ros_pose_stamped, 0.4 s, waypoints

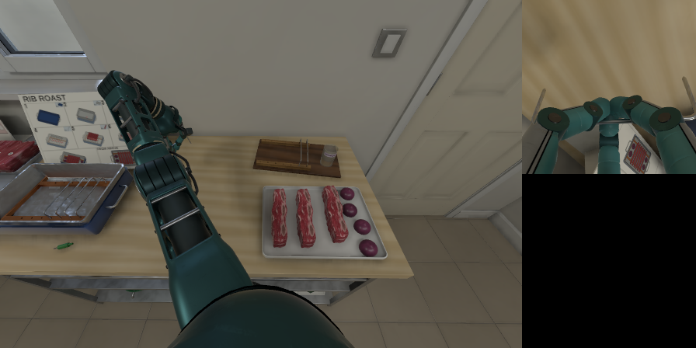R 631 307 147, 13 13 -98, -54 84 4, 0, tips 0 -7 153, 7 4 153, -6 3 154. Base. Head 0 47. Camera 110 0 569, 68 0 -73, 0 -100 0
pose: {position: {x: 0.6314, y: 0.3069, z: 0.1475}, orientation: {x: -0.281, y: 0.955, z: 0.043, w: 0.083}}
gripper: {position: 0.0000}
thumb: {thumb_x: 0.0000, thumb_y: -0.0067, thumb_z: 0.1532}
index: {index_x: 0.0074, index_y: 0.0043, index_z: 0.1531}
middle: {middle_x: -0.0059, middle_y: 0.0034, middle_z: 0.1539}
base: {forward: 0.0000, left: 0.0000, turn_left: 0.000}
head: {pan: -0.001, tilt: 0.821}

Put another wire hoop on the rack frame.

pose: {position: {x: 0.6304, y: 0.3073, z: 0.1481}, orientation: {x: -0.281, y: 0.955, z: 0.042, w: 0.087}}
thumb: {thumb_x: 0.0000, thumb_y: 0.0003, thumb_z: 0.1498}
index: {index_x: 0.0012, index_y: 0.0007, index_z: 0.1500}
middle: {middle_x: 0.0023, middle_y: -0.0017, middle_z: 0.1494}
base: {forward: -0.0124, left: -0.0004, turn_left: 0.068}
